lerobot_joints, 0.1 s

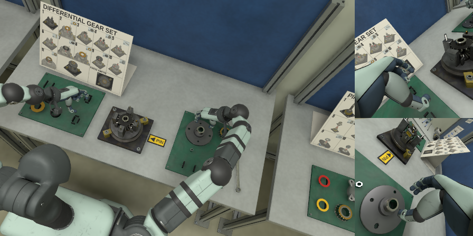R joints 116 33 12 51 -34 -69 -73, 588 -310 974, 0 1 -100, 17 98 1, 48, tips 13 9 104, 20 70 105, 5 70 105, -8 34 55. L joints 142 65 42 127 35 1 -37, 466 184 1009, -1 -38 -93, -97 24 -8, 39, tips 13 -4 101, 13 -75 101, 6 -36 62, -8 -34 55. Torso joints 714. Base. Camera 33 -221 2039, 45 2 -89, 31 -94 13
{"right_j1.pos": 115.7, "right_j2.pos": 33.1, "right_j3.pos": 12.1, "right_j4.pos": 51.1, "right_j5.pos": -33.5, "right_j6.pos": -68.8, "right_j7.pos": -72.6, "right_grip.pos": 59, "right_thumb_x.pos": 12.7, "right_thumb_y.pos": 9.3, "right_thumb_z.pos": 104.4, "right_index_x.pos": 19.6, "right_index_y.pos": 69.5, "right_index_z.pos": 105.4, "right_middle_x.pos": 5.2, "right_middle_y.pos": 69.7, "right_middle_z.pos": 105.2, "right_ring_x.pos": -8.4, "right_ring_y.pos": 33.7, "right_ring_z.pos": 55.5, "left_j1.pos": 141.7, "left_j2.pos": 65.0, "left_j3.pos": 41.9, "left_j4.pos": 126.8, "left_j5.pos": 34.6, "left_j6.pos": 0.9, "left_j7.pos": -36.6, "left_grip.pos": 48, "left_thumb_x.pos": 12.8, "left_thumb_y.pos": -4.0, "left_thumb_z.pos": 100.6, "left_index_x.pos": 12.6, "left_index_y.pos": -74.6, "left_index_z.pos": 101.3, "left_middle_x.pos": 5.5, "left_middle_y.pos": -36.3, "left_middle_z.pos": 62.0, "left_ring_x.pos": -8.3, "left_ring_y.pos": -33.9, "left_ring_z.pos": 55.0, "t1.pos": 714.2, "forward.pos": 0.0, "left.pos": 0.0, "turn_left.pos": 0.0}

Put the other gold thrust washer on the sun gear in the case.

{"right_j1.pos": 115.8, "right_j2.pos": 33.1, "right_j3.pos": 12.1, "right_j4.pos": 51.1, "right_j5.pos": -33.5, "right_j6.pos": -68.8, "right_j7.pos": -72.6, "right_grip.pos": 59, "right_thumb_x.pos": 12.9, "right_thumb_y.pos": 9.1, "right_thumb_z.pos": 104.4, "right_index_x.pos": 19.6, "right_index_y.pos": 69.1, "right_index_z.pos": 105.4, "right_middle_x.pos": 5.1, "right_middle_y.pos": 69.8, "right_middle_z.pos": 105.2, "right_ring_x.pos": -8.7, "right_ring_y.pos": 33.7, "right_ring_z.pos": 55.7, "left_j1.pos": 144.5, "left_j2.pos": 72.2, "left_j3.pos": 39.0, "left_j4.pos": 122.7, "left_j5.pos": 39.9, "left_j6.pos": -6.0, "left_j7.pos": -53.4, "left_grip.pos": 16, "left_thumb_x.pos": 13.8, "left_thumb_y.pos": -25.0, "left_thumb_z.pos": 95.6, "left_index_x.pos": 14.6, "left_index_y.pos": -53.6, "left_index_z.pos": 96.3, "left_middle_x.pos": 5.5, "left_middle_y.pos": -36.3, "left_middle_z.pos": 59.0, "left_ring_x.pos": -8.3, "left_ring_y.pos": -33.9, "left_ring_z.pos": 53.1, "t1.pos": 713.5, "forward.pos": 0.0, "left.pos": 0.0, "turn_left.pos": 0.0}
